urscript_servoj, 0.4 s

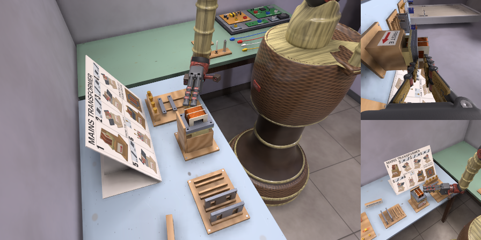R joints 15 29 64 81 99 90 -85, 541 151 137, 40 92 2, -1 -2 100, 15. Torso joints 251. Base. Camera 669 706 680, -11 -67 -73, -97 22 -6
servoj([0.2536, 0.5107, 1.1252, 1.4110, 1.7262, 1.5766, -1.4876])
rq_move(226)
set_torso([0.251])
set_base([0.000, 0.000, 0.0000])

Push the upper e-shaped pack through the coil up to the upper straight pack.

servoj([0.2961, 0.5063, 1.1064, 1.3936, 1.6298, 1.5571, -1.4832])
rq_move(207)
set_base([0.000, 0.000, 0.0004])
